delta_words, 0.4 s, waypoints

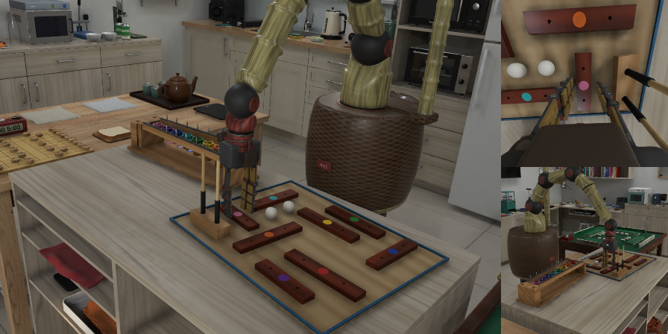R -7 565 1103, 0 100 1, -79 1 -61, 48. Base. Camera 607, 2 38 92, 100 -5 0

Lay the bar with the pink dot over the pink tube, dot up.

R down 8 cw 1 B500500500
